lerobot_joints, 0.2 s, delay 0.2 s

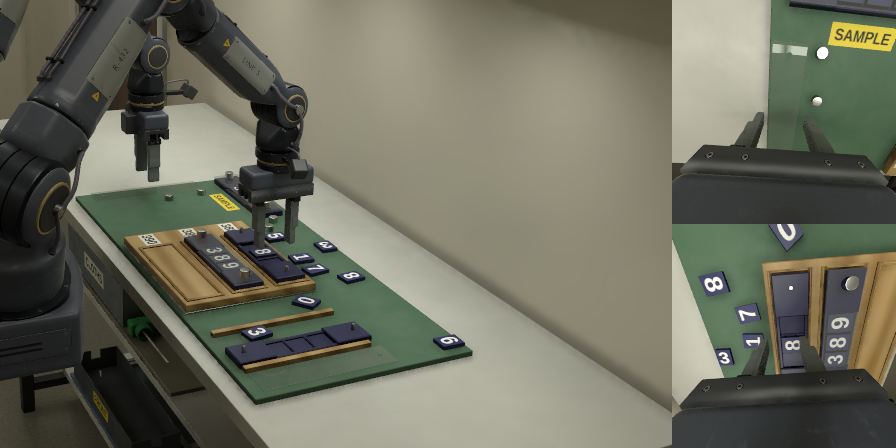R joints -41 59 -31 84 10 49 104, 510 -21 63, 0 0 -100, -100 -2 0, 44. L joints 13 33 -15 100 -15 41 -14, 440 386 55, 0 0 -100, 0 -100 0, 57. Torso joints 470. Base. Camera -213 -1474 726, 46 81 -36, 88 -48 6
{"right_j1.pos": -41.0, "right_j2.pos": 58.8, "right_j3.pos": -30.8, "right_j4.pos": 84.2, "right_j5.pos": 9.6, "right_j6.pos": 49.2, "right_j7.pos": 104.1, "right_grip.pos": 40, "left_j1.pos": 12.8, "left_j2.pos": 32.5, "left_j3.pos": -14.9, "left_j4.pos": 99.6, "left_j5.pos": -15.3, "left_j6.pos": 41.1, "left_j7.pos": -13.7, "left_grip.pos": 52, "t1.pos": 469.6, "forward.pos": 0.0, "left.pos": 0.0, "turn_left.pos": 0.0}

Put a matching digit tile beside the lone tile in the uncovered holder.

{"right_j1.pos": -30.5, "right_j2.pos": 61.2, "right_j3.pos": -30.1, "right_j4.pos": 72.1, "right_j5.pos": 7.8, "right_j6.pos": 55.6, "right_j7.pos": 94.5, "right_grip.pos": 40, "left_j1.pos": 12.8, "left_j2.pos": 32.5, "left_j3.pos": -14.8, "left_j4.pos": 99.6, "left_j5.pos": -15.3, "left_j6.pos": 41.1, "left_j7.pos": -13.7, "left_grip.pos": 52, "t1.pos": 469.6, "forward.pos": 0.0, "left.pos": 0.0, "turn_left.pos": 0.0}
